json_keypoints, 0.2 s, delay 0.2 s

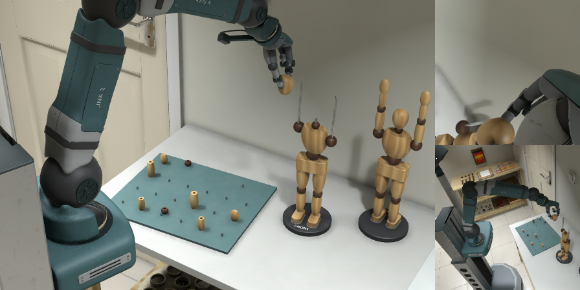R 636 50 418, 11 -25 -96, 91 42 0, 19, tips 15 23 124, 15 70 125, 7 45 63. Camera -395 -1052 1194, 51 67 -54, 80 -60 0
{"arm": {"points": [622.7, 79.4, 533.8, 618.5, 41.5, 418.4, 653.8, 57.9, 418.3], "thumb": [15.3, 23.2, 124.1], "index": [15.4, 69.5, 125.0], "middle": [6.6, 44.6, 62.8]}}

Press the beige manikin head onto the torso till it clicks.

{"arm": {"points": [688.2, 36.8, 504.3, 688.4, 1.6, 389.0, 710.4, 10.0, 388.9], "thumb": [16.3, 32.7, 122.2], "index": [16.4, 60.8, 123.3], "middle": [6.6, 44.7, 62.7]}}
